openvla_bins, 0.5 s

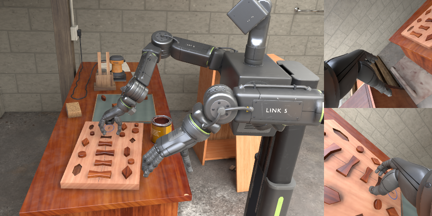R -201 95 1248, -5 90 44, -100 -6 1, 40, tips 13 13 104, 20 65 105, 5 66 105, -9 34 55, -18 32 50. L 15 140 732, -4 90 44, 100 3 3, 81, tips 13 10 103, 18 -89 104, 3 -90 105, -11 -90 102, -24 -88 86. Base. Camera 720, 4 -90 -44

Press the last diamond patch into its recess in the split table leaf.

142 89 214 127 147 136 114 128 128 128 128 126 128 128 126 128 128 128 128 128 128 127 128 128 128 128 128 128 255 128 128 128 128 128 128 128 128 128 128 128 128 128 128 128 128 128 128
